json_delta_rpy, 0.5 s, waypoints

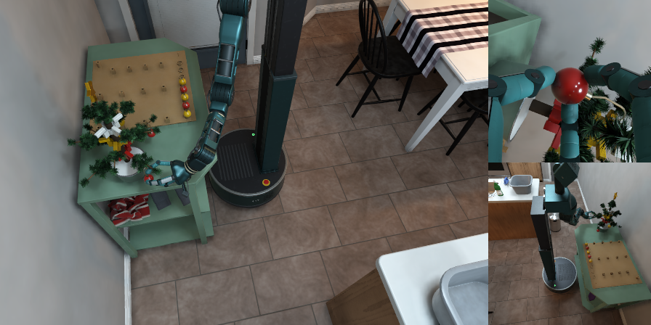R 499 451 941, 99 1 -12, 12 -12 99, 33, tips 0 -25 152, 22 12 152, -22 13 152. Base. Camera 288 1121 2048, -12 -52 -85, -98 20 2

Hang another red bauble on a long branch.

{"arm": {"position": {"x": -16.6, "y": -16.3, "z": -8.0}, "rotation": {"roll": 0.1, "pitch": -0.5, "yaw": 0.5}, "grip": 0.13, "thumb": {"thumb_x": 0.0, "thumb_y": 7.6, "thumb_z": -3.0}, "index": {"index_x": -9.8, "index_y": -5.9, "index_z": -4.1}, "middle": {"middle_x": 9.9, "middle_y": -5.9, "middle_z": -4.1}}}
